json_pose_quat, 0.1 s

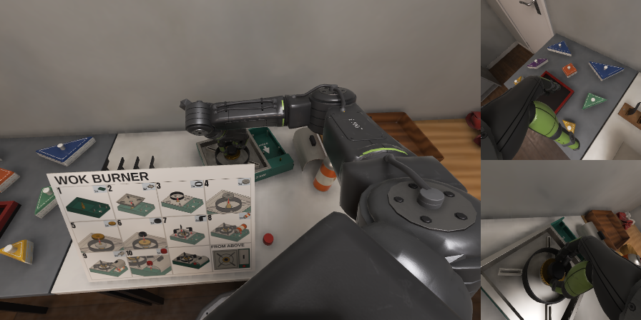R 485 -300 93, 1 -1 -100, 9 -100 1, 34, tips 14 22 124, 24 71 126, 5 70 126, -10 43 56, -22 42 50. L 615 331 321, -4 -41 -91, -84 -48 25, 96, tips 15 12 123, 21 -106 124, 4 -106 125, -13 -107 122, -28 -104 102. Base. Head -36 51. Camera 87 -45 614, 51 -37 -78, -59 -81 0
{"right": {"position": [0.485, -0.300, 0.093], "rotation": [0.003, 0.999, 0.045, 0.007], "gripper": 0.034, "thumb": [0.014, 0.022, 0.124], "index": [0.024, 0.071, 0.126], "middle": [0.005, 0.070, 0.126], "ring": [-0.010, 0.043, 0.056], "little": [-0.022, 0.042, 0.050]}, "left": {"position": [0.615, 0.331, 0.321], "rotation": [0.193, 0.857, -0.471, 0.085], "gripper": 0.096, "thumb": [0.015, 0.012, 0.123], "index": [0.021, -0.106, 0.124], "middle": [0.004, -0.106, 0.125], "ring": [-0.013, -0.107, 0.122], "little": [-0.028, -0.104, 0.102]}, "base": [0.000, 0.000, 0.000], "head": [-0.627, 0.888]}

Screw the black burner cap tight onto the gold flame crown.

{"right": {"position": [0.485, -0.300, 0.094], "rotation": [0.003, 0.999, 0.046, 0.006], "gripper": 0.048, "thumb": [0.014, 0.013, 0.124], "index": [0.024, 0.081, 0.126], "middle": [0.005, 0.080, 0.125], "ring": [-0.010, 0.043, 0.059], "little": [-0.022, 0.040, 0.054]}}
